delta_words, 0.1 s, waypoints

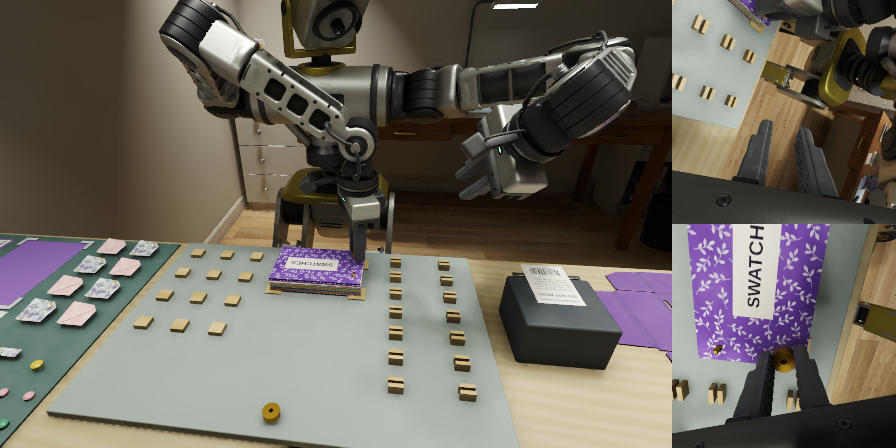R 30 393 592, 0 100 0, -21 0 98, 20. L 194 238 535, -28 72 64, -7 -68 73, 22. Base. Camera 445, -1 49 87, 100 2 0

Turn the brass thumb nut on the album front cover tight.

R right 0 ccw 8 open 3 L right 0
